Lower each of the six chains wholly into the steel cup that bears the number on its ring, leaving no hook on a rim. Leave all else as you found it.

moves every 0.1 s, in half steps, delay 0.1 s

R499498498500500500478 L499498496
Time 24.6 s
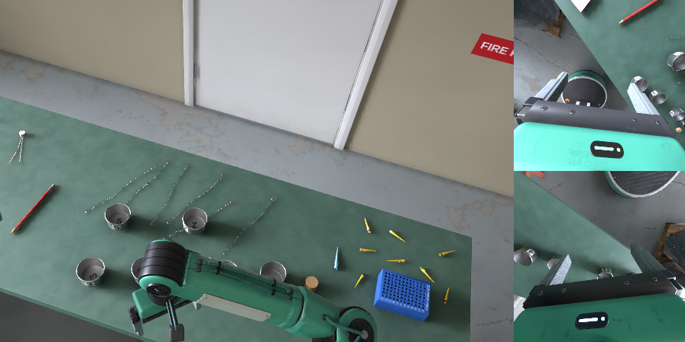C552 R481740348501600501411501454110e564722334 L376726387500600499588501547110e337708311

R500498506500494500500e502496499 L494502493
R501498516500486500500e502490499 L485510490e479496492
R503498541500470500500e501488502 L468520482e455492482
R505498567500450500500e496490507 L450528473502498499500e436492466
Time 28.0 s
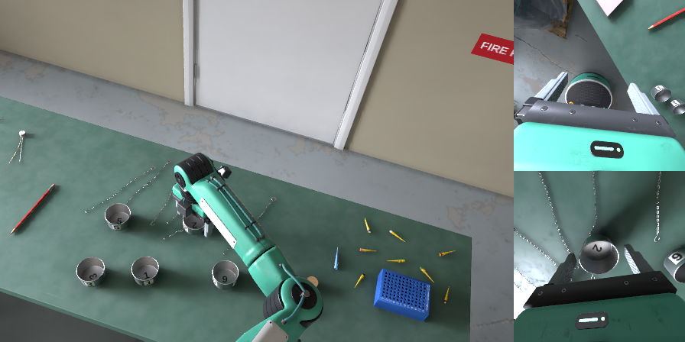C552 R489777427500600500575500434088e543735352 L358738377500600500587500548110e314704298

hold
R499496498500500500493
hold
R499498498500500500493
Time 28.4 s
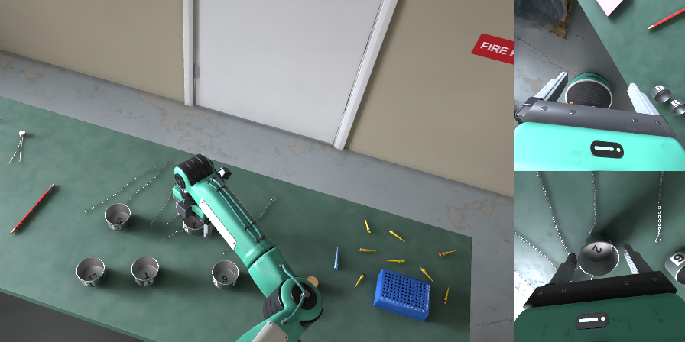C552 R489777427500600500575500434081e543735352 L358738377500600500587500548110e314704298

R499498498500500500493
R499498496500500500493
R499496496500500500493
R499496498500500500493
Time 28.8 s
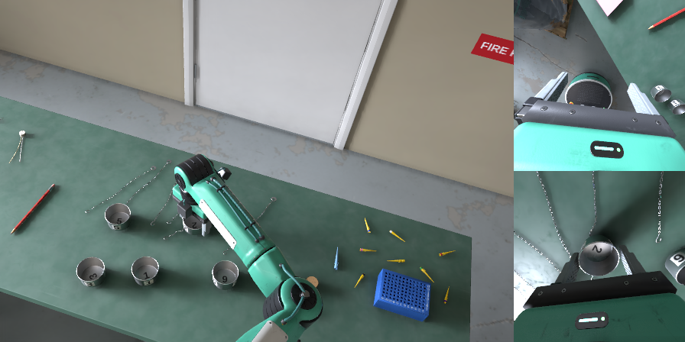C552 R489777427500600500575500434067e543735352 L358738377500600500587500548110e314704298

R499496498500500500493
R499498498500500500493
hold
hold
R499498496502500499493
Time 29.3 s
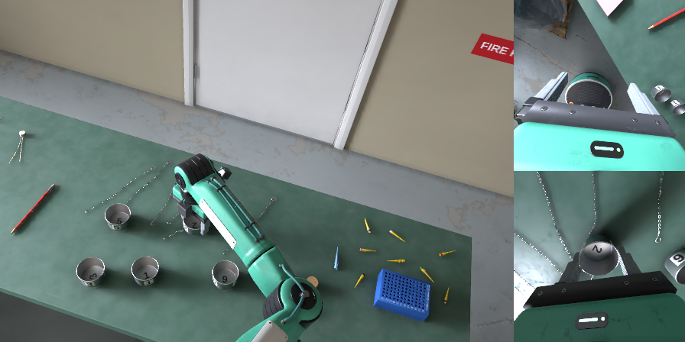C552 R489777427500600500575500434062e543735352 L358738377500600500587500548110e314704298

hold
R499498498500500500500
hold
hold
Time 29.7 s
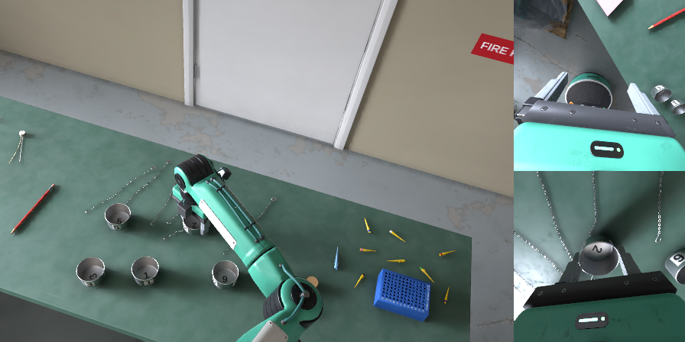C552 R489777427500600500575500434062e543735352 L358738377500600500587500548110e314704298

R499490498
R499484496
R502484493
R504488491
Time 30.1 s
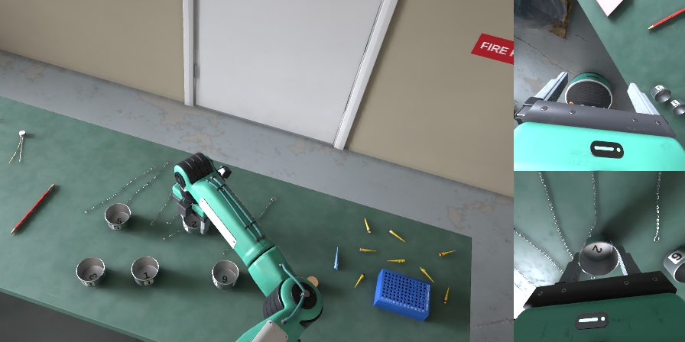C552 R489775427500600500575500434062e543734352 L358738377500600500587500548110e314704298

R507492488
R510496485
R508500485
R505506488
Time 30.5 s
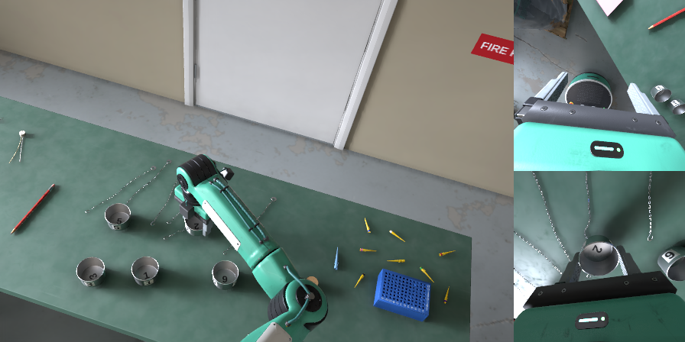C552 R491775424500600500575500434062e546733350 L358738377500600500587500548110e314704298

R502508493 L499498496
R501508496
R499506498
R499504498500500500520
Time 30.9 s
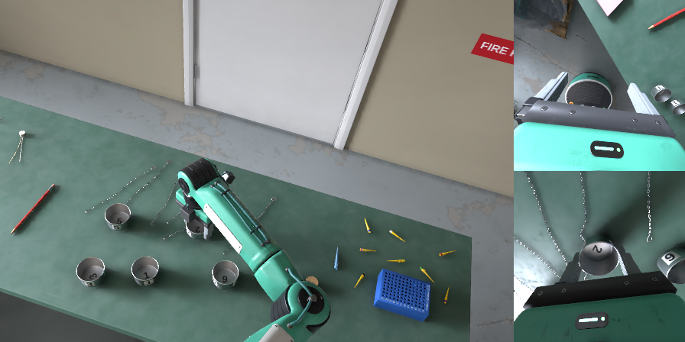C552 R491777424500600500575500434062e546734350 L358738377500600500587500548110e314704297

hold
hold
hold
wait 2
R499472498
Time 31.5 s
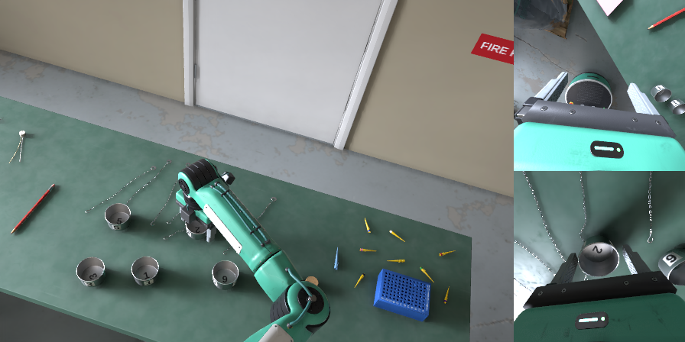C552 R491778424500600500575500434082e546734350 L358738377500600500587500548110e314704298

R500444500
R505418511500506500500
R512412526500514500500
R521440544500522500500
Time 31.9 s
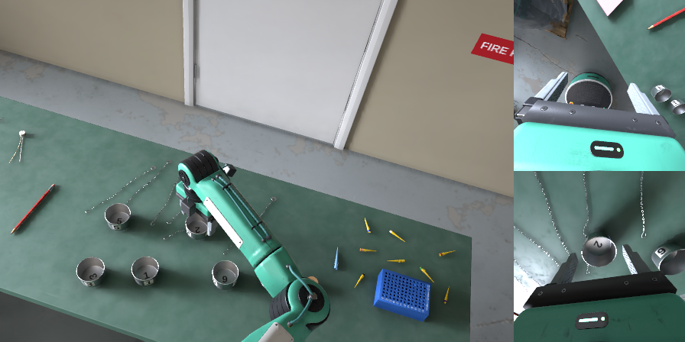C552 R492765426500600500573500431082e544730352 L358738377500600500587500548110e314704297

R524482555500526500460
R523528550499524498460
R516560535501518498460
R511568516502510499467e494516500
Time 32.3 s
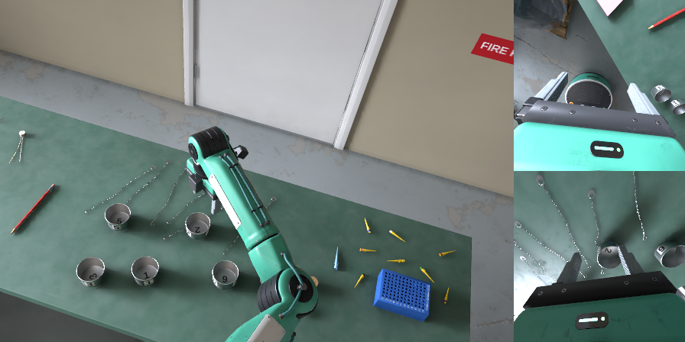C552 R497764437500600499560499420047e538732356 L358738377500600500587500548110e314704298

R503558503
R501536498
R499522496
hold
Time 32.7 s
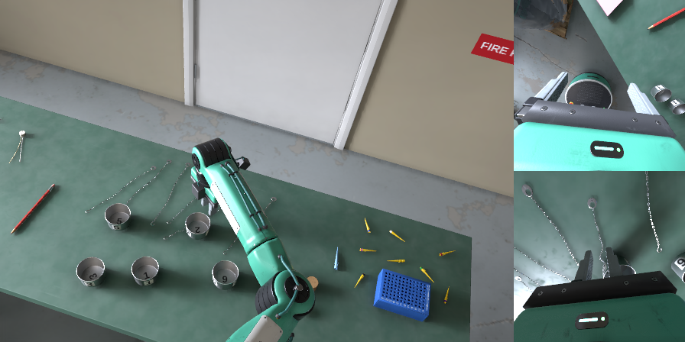C552 R498775438500600500558500418024e539734355 L358738377500600500587500548110e314704297

hold
hold
R492496509504500507500
R486496523507500519500
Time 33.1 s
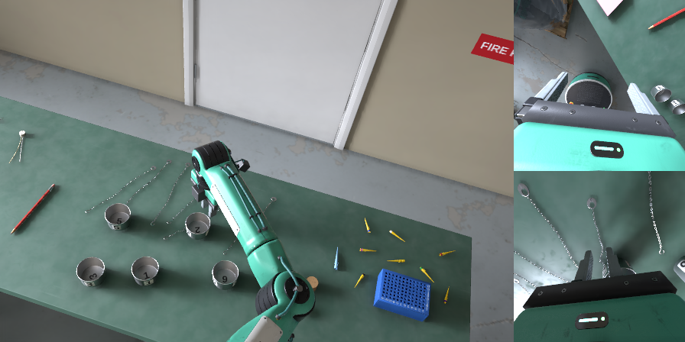C552 R498776438499600500558501418024e539734355 L358738377500600500587500548110e314704297

R480496537513500530500
R474492547517500537500
R471492550517500539500
R471494550517500539500
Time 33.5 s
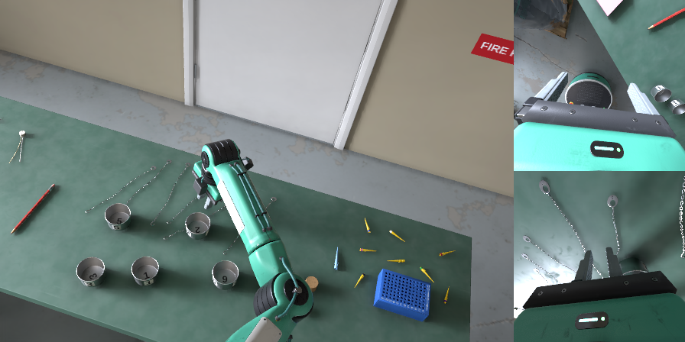C552 R493775447477597510555521420024e537736355 L358738377500600500587500548110e314704297

R475494543514500533500
R483494528511502524500
R491496513506502513500
hold
